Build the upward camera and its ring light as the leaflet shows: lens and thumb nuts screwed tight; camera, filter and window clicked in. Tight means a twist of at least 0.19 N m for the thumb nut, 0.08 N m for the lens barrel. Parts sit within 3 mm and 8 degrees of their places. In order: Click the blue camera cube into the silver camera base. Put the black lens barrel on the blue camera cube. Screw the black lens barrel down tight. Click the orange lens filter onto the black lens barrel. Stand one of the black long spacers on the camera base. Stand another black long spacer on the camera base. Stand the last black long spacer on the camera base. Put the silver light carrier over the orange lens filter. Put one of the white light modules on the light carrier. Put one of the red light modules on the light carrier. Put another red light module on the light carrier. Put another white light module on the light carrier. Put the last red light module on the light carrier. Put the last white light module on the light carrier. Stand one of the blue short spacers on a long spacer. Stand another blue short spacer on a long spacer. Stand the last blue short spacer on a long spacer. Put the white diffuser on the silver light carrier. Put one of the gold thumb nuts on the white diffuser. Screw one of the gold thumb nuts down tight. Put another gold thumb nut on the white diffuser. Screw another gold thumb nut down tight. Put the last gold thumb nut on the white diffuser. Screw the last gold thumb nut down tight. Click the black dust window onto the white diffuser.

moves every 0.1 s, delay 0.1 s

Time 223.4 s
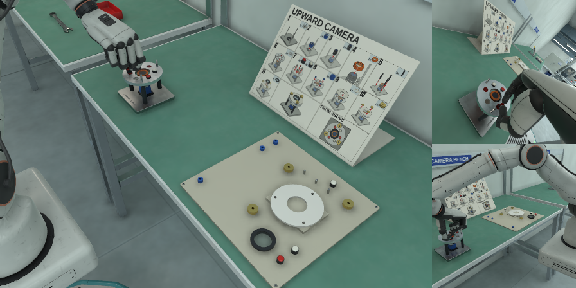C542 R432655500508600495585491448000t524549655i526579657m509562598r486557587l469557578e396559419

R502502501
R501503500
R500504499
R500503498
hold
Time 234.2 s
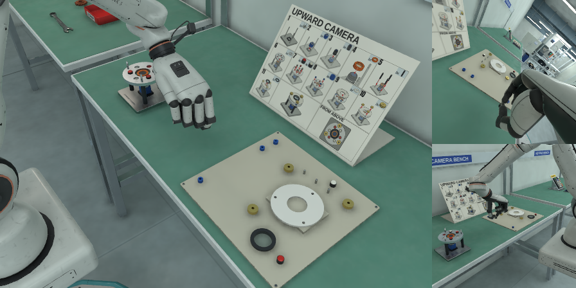C542 R482657441507599492560490421000t525549655i526579657m509562598r486558587l470557579e417540393

R471493542501496501500
R471492542501497501500
R470492542501497501500
R470493543501497501500
R470493543501497501500
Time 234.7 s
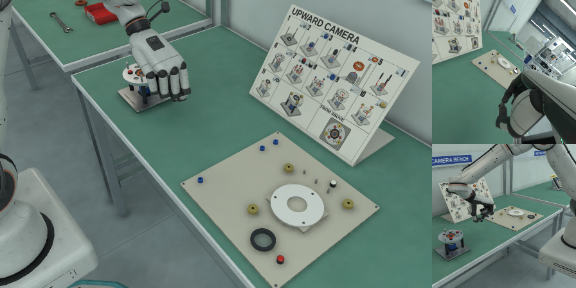C542 R466652465507599493564490424000t525549655i526579657m509562598r486558587l470557579e411546405

R471493542501497501500
R471492543501496500500
R471492542501496500500
R471493542501497501500
R471493541501497501500
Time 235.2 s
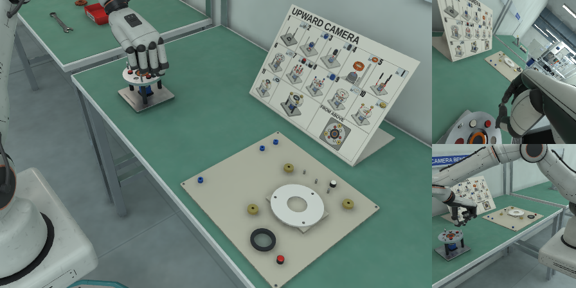C542 R449648489507599493569490428000t525549655i526579657m509562598r486558587l470557579e405559418

R472493541502497500500
R476496535502497500500
R481500528501497501500
R488510518
R494518509
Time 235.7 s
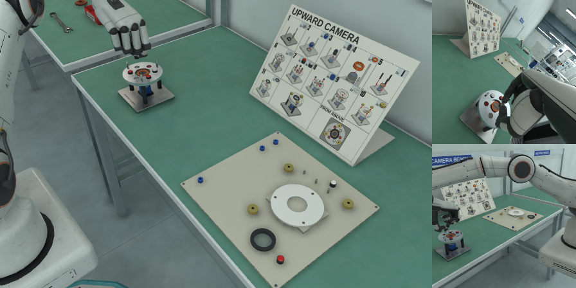C542 R436647508507600493572490431000t525549655i526579657m509562598r486558587l470557579e400576430

R499520503
R501517500
R501509499
hold
hold
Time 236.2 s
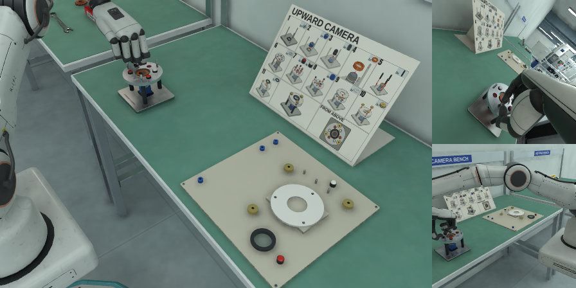C542 R436655510507600494572491432000t525549655i526579657m509562598r486558587l470557579e400579431

hold
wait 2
R500499498
R500499497
hold
hold
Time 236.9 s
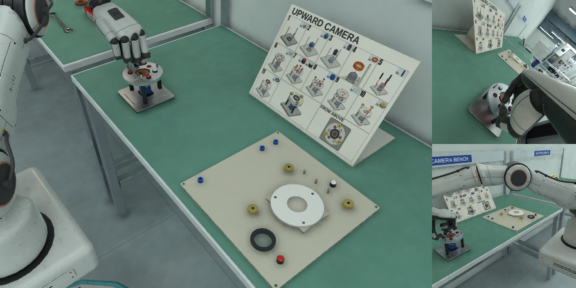C542 R436655510507600494572491431000t525549655i526579657m509562598r486558587l470557579e400578431

hold
R501500498
R501503498
R501504499
R501503499
hold
